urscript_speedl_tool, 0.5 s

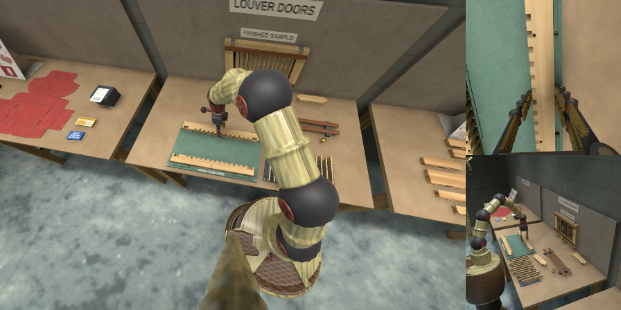R -72 800 516, -1 100 1, 19 0 98, 47. Base. Head 11 66. Camera 846, 0 92 40, 100 0 0

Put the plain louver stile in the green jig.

speedl(in_tool([0.003, 0.001, 0.014, 0.00, -0.03, 0.00]), a=5)
rq_move(182)
set_base([0.000, 0.000, 0.000])
set_head([0.00, 0.00])
